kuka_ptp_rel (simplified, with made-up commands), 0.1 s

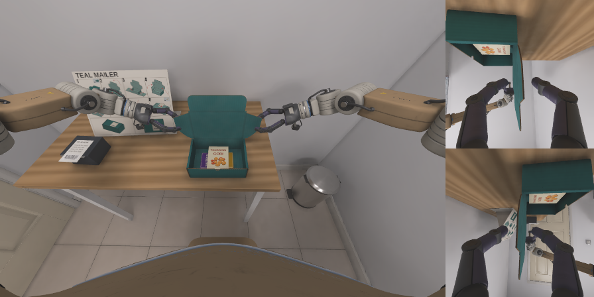R joints 85 36 -104 65 -23 45 -29, 536 -141 1032, 13 86 -50, -99 15 0, 41, tips 0 -29 146, 0 29 147. L joints 86 39 -107 61 -23 51 -31, 537 180 1033, 13 -86 -50, 99 15 0, 41, tips 0 29 146, 0 -29 146. Torso joints 570. Base. Head 0 52. Camera 95 0 1433, 62 0 -79, 0 -100 0

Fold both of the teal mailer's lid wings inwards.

R: GRIP(39.2)
R: SET_thumb({thumb_x 0.0, thumb_y 2.6, thumb_z 0.0})
R: SET_index({index_x 0.0, index_y -2.7, index_z 0.0})
L: GRIP(38.8)
L: SET_thumb({thumb_x 0.0, thumb_y -2.6, thumb_z 0.0})
L: SET_index({index_x 0.0, index_y 2.7, index_z 0.0})
